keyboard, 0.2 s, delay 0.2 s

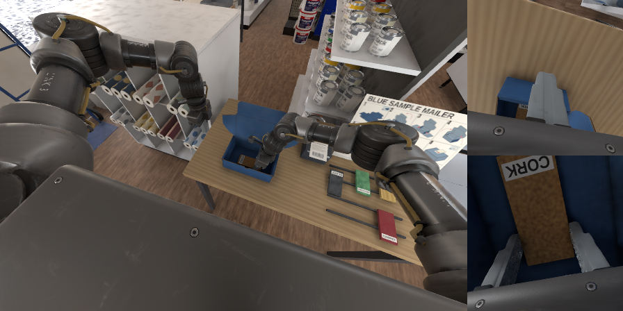R 113 666 370, -22 97 8, 36 0 93, 55. L -128 520 462, 5 100 -2, 33 0 95, 0. Base. Camera 684, 0 85 53, 100 0 0

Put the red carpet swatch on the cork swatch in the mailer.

R> d1 r11 s1 z17
